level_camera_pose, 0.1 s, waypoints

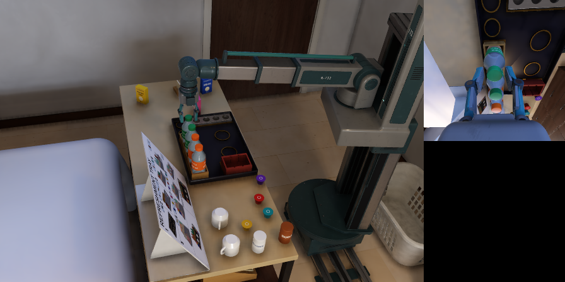R -55 1068 1370, 0 100 0, 97 0 24, 44. Base. Camera 1225, 2 66 75, 100 -4 0
R486767593500600500597500524044 B500500500

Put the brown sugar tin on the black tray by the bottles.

R486763593500600500597500524044 B500501500
